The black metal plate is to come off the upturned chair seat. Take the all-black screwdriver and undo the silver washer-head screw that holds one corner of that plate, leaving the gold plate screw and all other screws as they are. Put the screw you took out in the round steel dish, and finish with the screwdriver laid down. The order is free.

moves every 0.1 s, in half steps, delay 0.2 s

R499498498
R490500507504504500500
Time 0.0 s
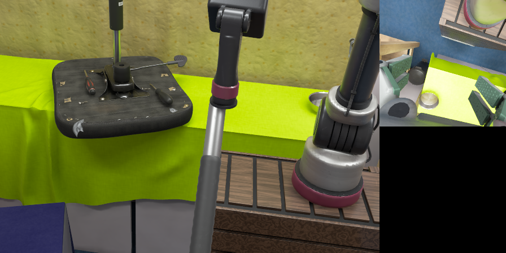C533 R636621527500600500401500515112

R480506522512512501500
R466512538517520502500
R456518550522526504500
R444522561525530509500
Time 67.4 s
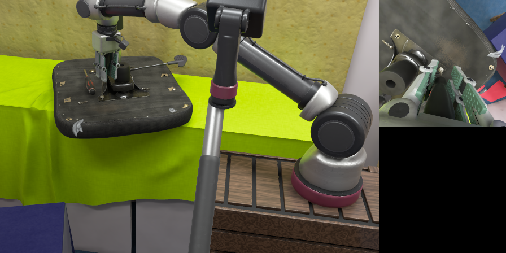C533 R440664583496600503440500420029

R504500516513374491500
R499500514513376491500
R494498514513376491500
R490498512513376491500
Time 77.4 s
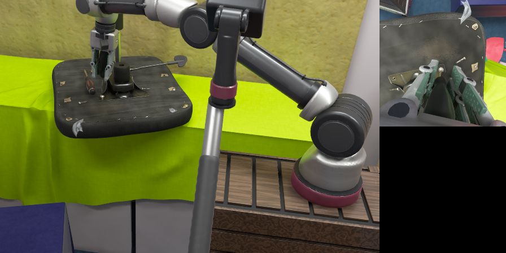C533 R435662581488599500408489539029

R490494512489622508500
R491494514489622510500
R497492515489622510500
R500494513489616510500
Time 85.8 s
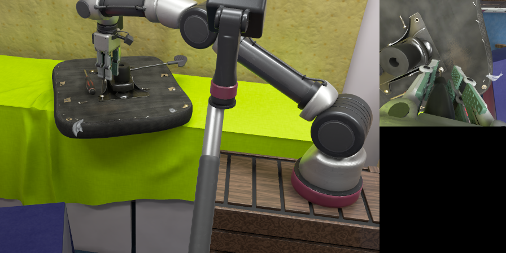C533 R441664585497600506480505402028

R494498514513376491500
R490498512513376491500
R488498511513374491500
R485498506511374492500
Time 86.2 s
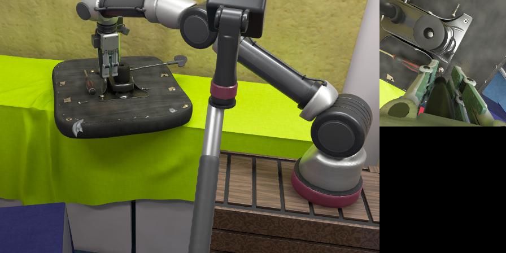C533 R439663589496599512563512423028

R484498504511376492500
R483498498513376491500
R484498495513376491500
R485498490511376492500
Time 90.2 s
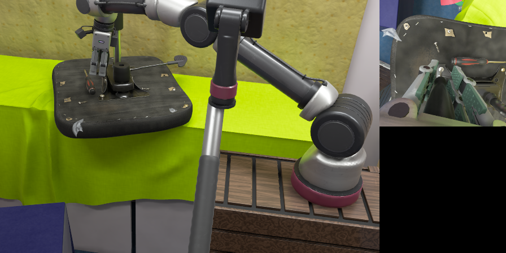C533 R432661585483598507514495599029

R503506492505456497500
R502502483510406493500
R506502481511382492500
R510502481511378492500
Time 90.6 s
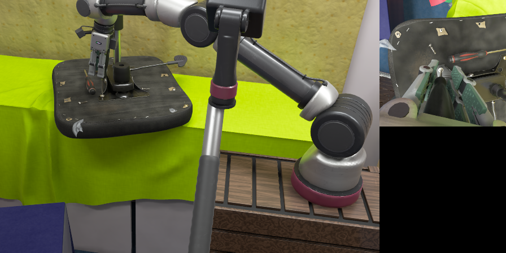C533 R432663585483598506494493600029

R514502484511376492500
R515502485512376489500
R518502491512376489500
R520502494511376490500
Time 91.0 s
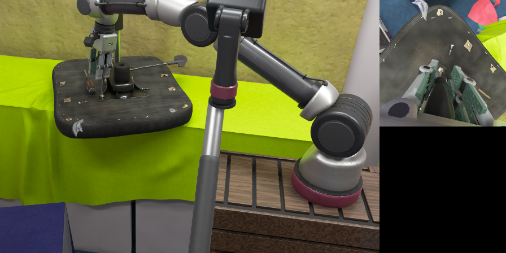C533 R434663582486599501419488558029

R521502498511376492500
R521502500513376491500
R518502504513376491500
R516500509512376489500
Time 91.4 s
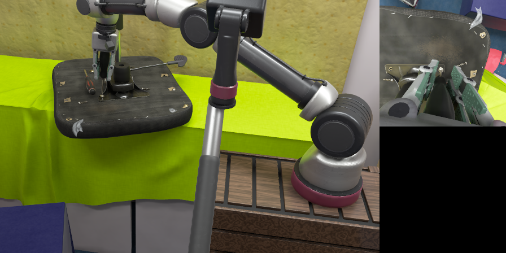C533 R438663581492600500404492474028

R514500513512376489500
R510500515513376491500
R506500515513376491500
R504498516513376491500
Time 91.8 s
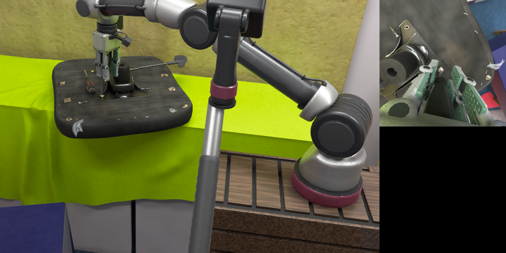C533 R440663584497600504459503409028

R499498514513376491500
R494498514513376491500
R490498512513376491500
R488498511511376492500
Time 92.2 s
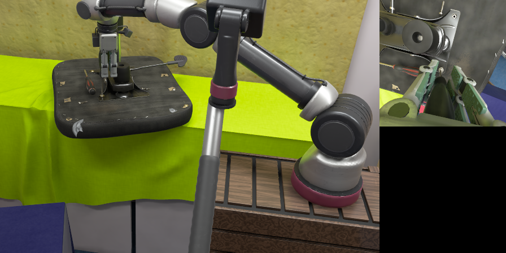C533 R440663588497599511545511411028

R486498507511376492500
R483498502513376491500
R483498498513376491500
R484498495513376491500
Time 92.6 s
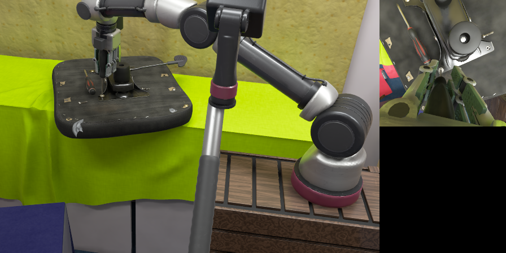C533 R437663590491599514597511479028

R486500491511376492500
R487500489511384492500
R493500490507424496500
hold
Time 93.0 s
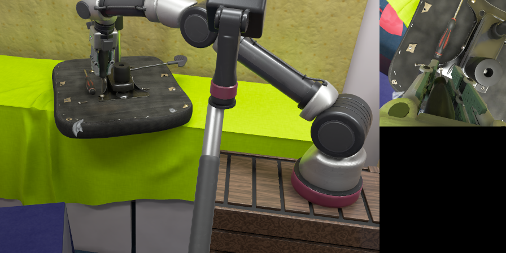C533 R433662589485598513579504561028

R501500497500494500500
hold
hold
R503492496
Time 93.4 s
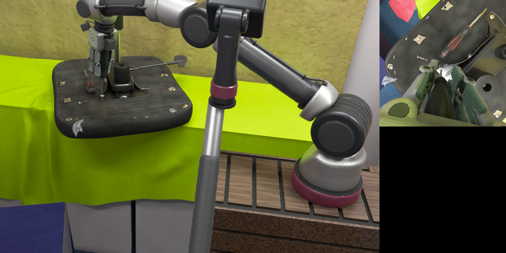C533 R433662588485598512570503571028

R504486498501508502500
R508486503496548505500
R514492506490594507500
R519496506489618508500
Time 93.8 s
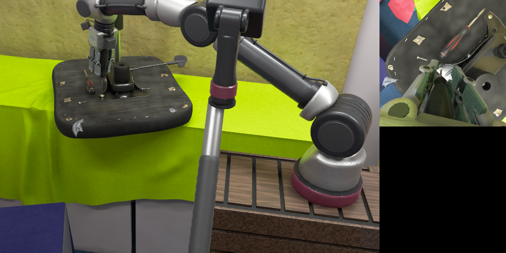C533 R433661589485598513579504561029

R520496503489622508500
R519496497489622508500
R520498494489622508500
R519498490489622508500
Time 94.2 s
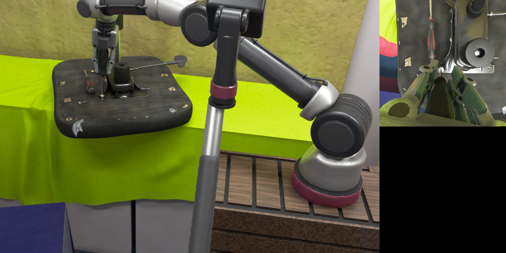C533 R437661590491599514597512479029

R519498488489622508500
R514498484489622508500
R510498481489622508500
R508498480487622509500
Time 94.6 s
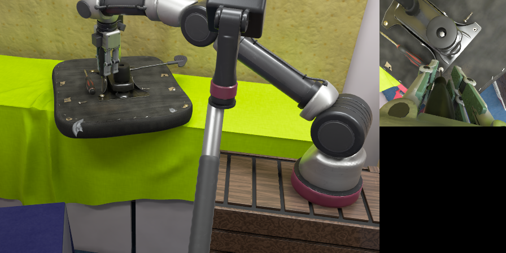C533 R440662588497599511545512411029

R505496479487624509500
R499496480489624508500
R494496480489622508500
R491496482489622510500
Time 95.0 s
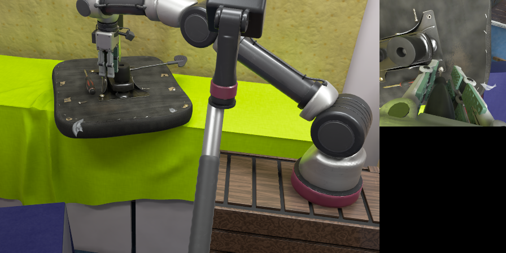C533 R441662584498600505459503409029

R490494485488622511500
R487494489488622511500
R486494494489622508500
R484494495489624508500
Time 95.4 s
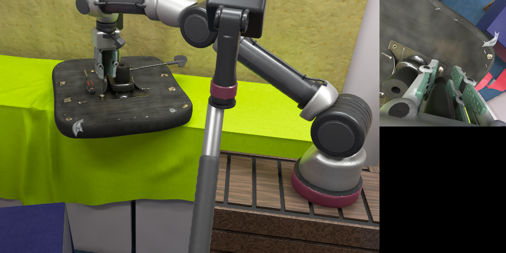C533 R438662581492600500404493473029

R484494499488624511500
R486492503488622511500
R489492508489622508500
R488494511489622508500
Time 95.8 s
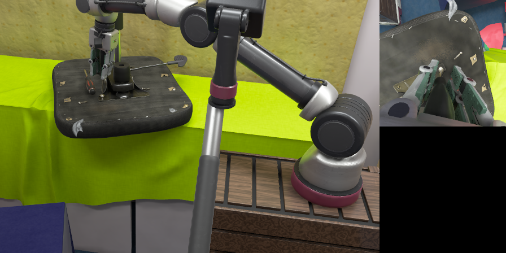C533 R435662581487599500413488549029

R491494514489622510500
R497494515489622510500
R500494513491614509500
R500502509494574506500
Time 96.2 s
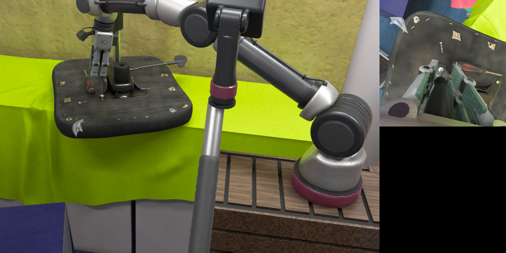C533 R432661585483598506494493600029

R500508500498522501500
R503508492505456497500
R502502483510406493500
R506502481511382492500
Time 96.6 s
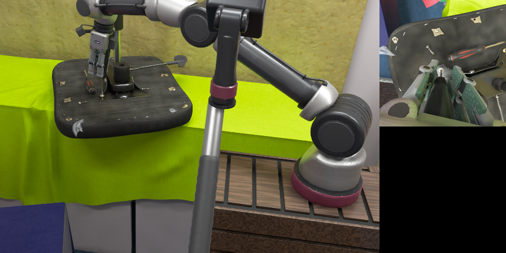C533 R432662586483598508514495599028

R509502482511378490500
R514502484511376490500
R518502486511376492500
R519502490511376492500
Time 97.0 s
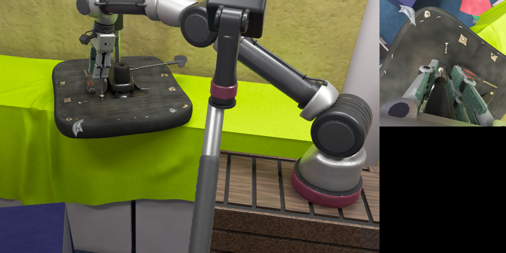C533 R433663582485599502434489574028

R520502494512376489500
R519502497512376489500
R521502500513378491500
R519502506513378491500
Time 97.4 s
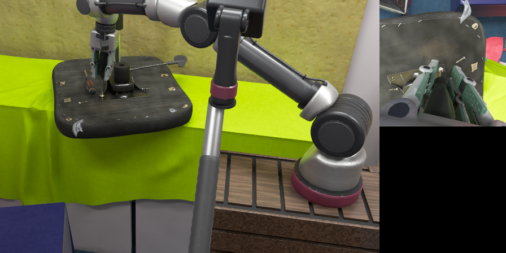C533 R437663581491600499401491495028

R516500509512376489500
R514500513512376489500
R510500515513376491500
R506500515513376491500
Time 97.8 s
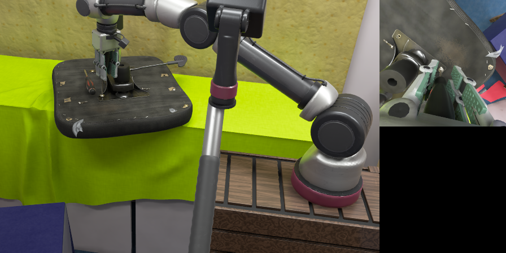C533 R440663583496600503440500420028

R502498517513376491500
R499498514513376491500
R494498514513376491500
R490498512513378491500
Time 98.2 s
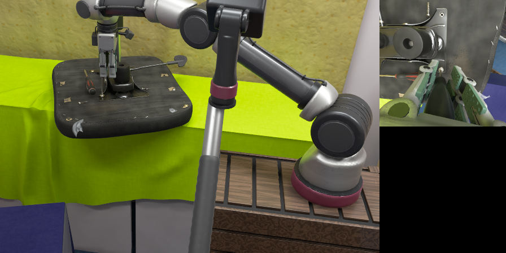C533 R440663587497600509524510404028

R488498511511378492500
R486498507511376492500
R483498502513376491500
R483498498513376491500
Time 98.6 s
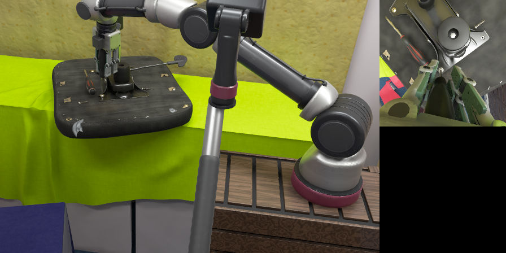C533 R438663590493599513590512458028

R484498495511376492500
R486500491511376492500
R487500489512384493500
R493500490509426495500
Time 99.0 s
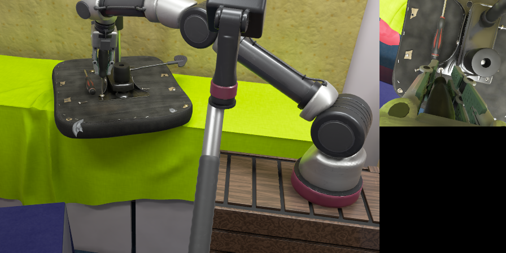C533 R434662589487598513590506544028

R497500495504470498500
R501500497
hold
hold
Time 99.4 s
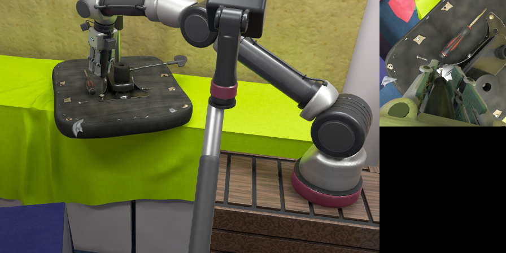C533 R433662588485598512570502571028

R501492497
R504486498498508501500
R510486502496548505500
R514490506490594507500
R517496507489618508500
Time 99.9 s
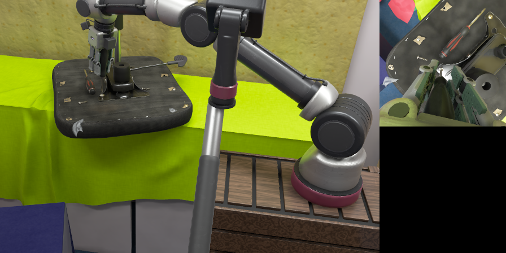C533 R433661589485598512579504561029

R520498503489622508500
R521498498489622508500
R520496494489622508500
R518496491489622508500
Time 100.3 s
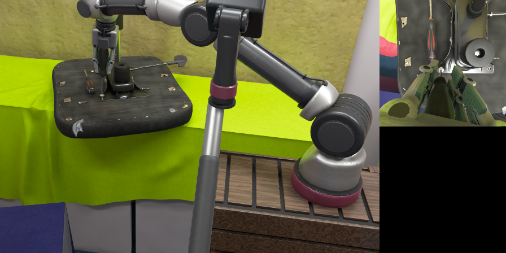C533 R437661590491599514597512480029

R516498487489622508500
R514498484489622508500
R511498483489624508500
R508498480487624509500
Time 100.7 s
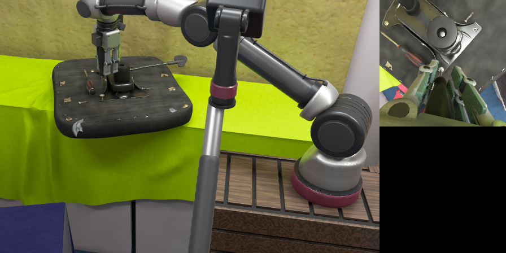C533 R440661588496599512555512417029

R505498479487622509500
R500496479489622508500
R496494480489622508500
R491496482489622510500
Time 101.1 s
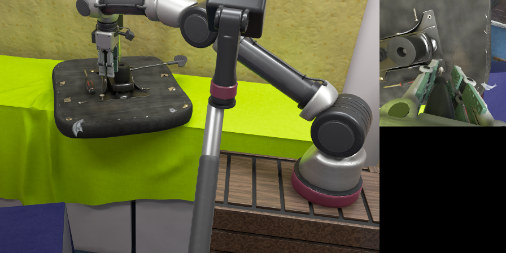C533 R441662584498600505460503409029

R488494486488622511500
R487494489488624511500
R485494492489624508500
R484494495489622508500
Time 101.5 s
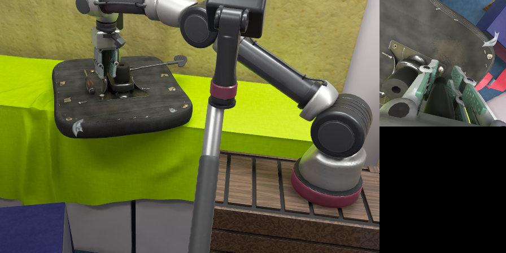C533 R438662581493600500404493473029

R484494499488622511500
R487492505488622511500
R487492509489622510500
R489496510489622508500
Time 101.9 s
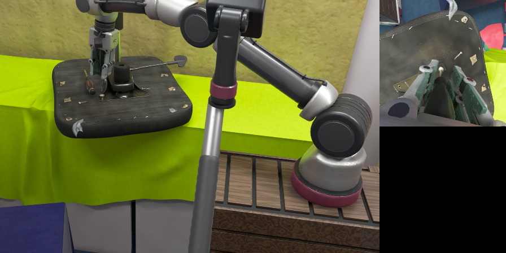C533 R434661582486599500419488558029

R492494511489622508500
R497494515489624510500
R499494514491616509500
R500502509494574506500
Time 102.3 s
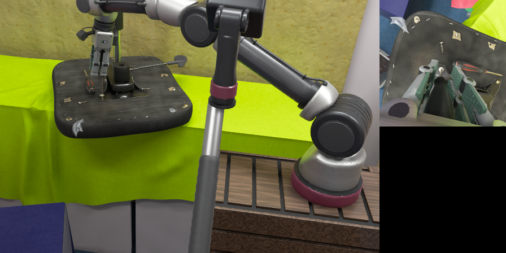C533 R432661585483598506494493600029

R501508502498520501500
R501508493505456497500
R502500483510406493500
R506502481511382492500
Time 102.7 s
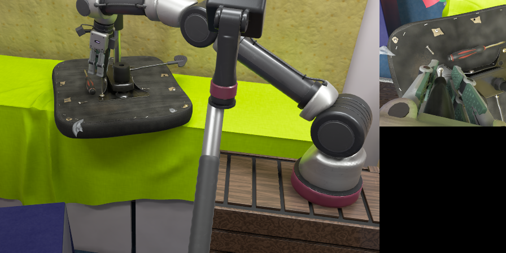C533 R432662586483598508514495599028

R510502481511376490500
R514502484511376490500
R517502484511376490500
R519502490511376492500
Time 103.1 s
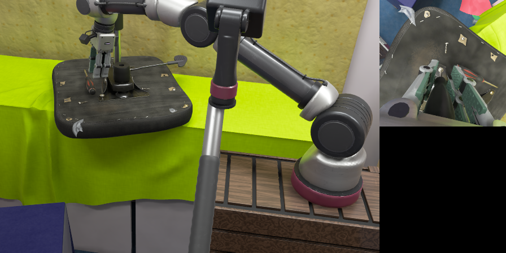C533 R433663582485599502434489575028

R521502493511374492500
R521502498512374489500
R521502500512376489500
R518500504512376489500
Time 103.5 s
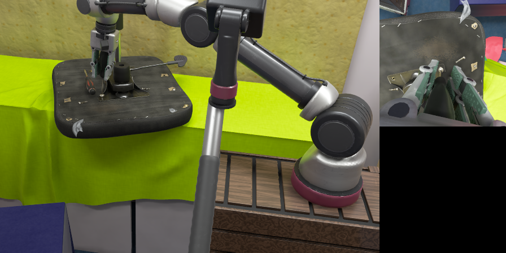C533 R437663581490600500401490495028

R518500509512376489500
R515500512513376491500
R512500514511376492500
R506498515512376489500
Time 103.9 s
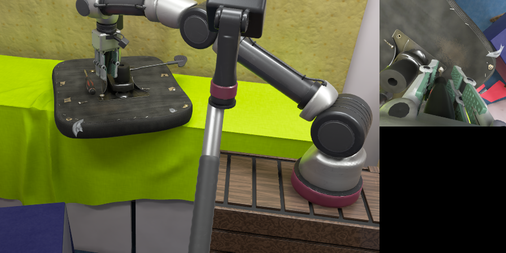C533 R440663583496600503440500420028

R502498517512376489500
R499498514513374491500
R497498515513374491500
R490496512513376491500
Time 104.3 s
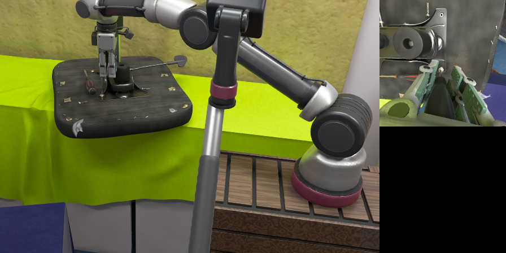C533 R440663587497600509524509403028

R488496511513376491500
R485496506513376491500
R486496503511376492500
R483498498511376492500
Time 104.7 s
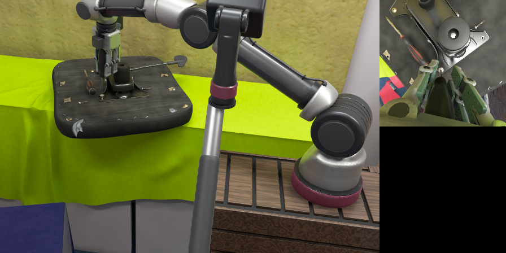C533 R438662590493599514590512458028

R484498495511376492500
R485498490513374491500
R487498489511382492500
R493498490507424496500
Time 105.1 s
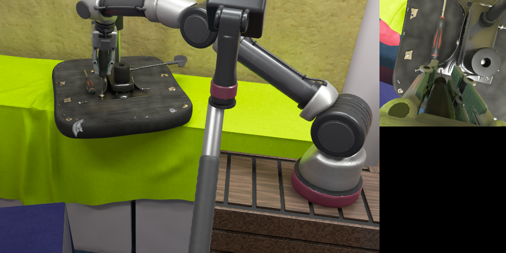C533 R434662589487598513590506544028

hold
R501498497500494500500
hold
hold
